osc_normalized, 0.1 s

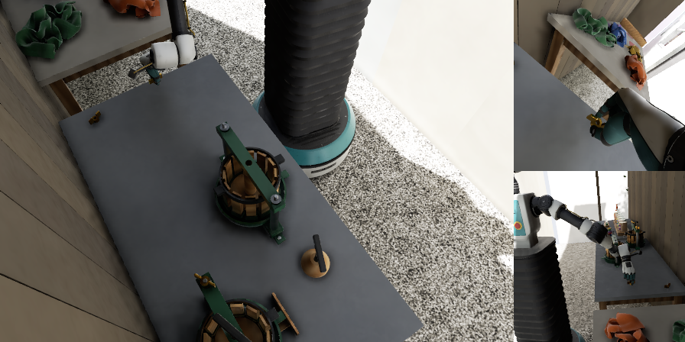R 56 -653 63, -6 0 -100, -95 -30 5, 7, tips 15 31 124, 15 61 126, 7 45 63, -10 43 56, -21 41 51. Base. Camera 1070 -661 1104, -45 17 -87, 37 93 -1

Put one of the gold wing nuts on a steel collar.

[0.083, 0.032, 0.049, 0.002, 0.016, 0.107, 1.00, 0.000, 0.000, 0.000, 0.000, 0.000, 0.000, 0.000, 0.000, 0.000, 0.000, 0.000, 0.000, 0.000, 0.000, 0.000, 0.000, 0.000, 0.000]
